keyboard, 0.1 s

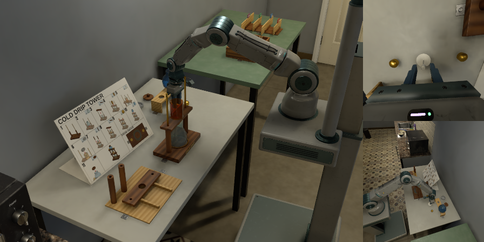R -37 1106 1770, 0 100 0, -49 0 -87, 33. Base. Camera 1167, -1 56 83, 100 1 0

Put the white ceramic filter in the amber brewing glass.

> f1
